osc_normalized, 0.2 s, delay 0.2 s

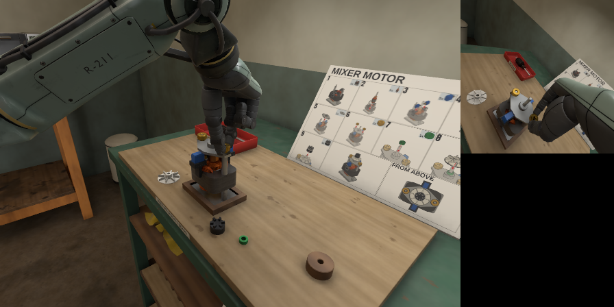R 650 81 158, 0 0 -100, 70 72 0, 5, tips 21 39 148, 21 73 149, 8 54 76, -13 51 67. Camera 524 -346 350, 27 86 -43, 96 -29 2

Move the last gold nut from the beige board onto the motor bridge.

[-0.007, -0.005, 0.000, -0.003, -0.008, -0.444, 1.00, 0.000, 0.000, 0.000, 0.000, 0.000, 0.000, 0.000, 0.000, 0.000, 0.000, 0.000, 0.000]
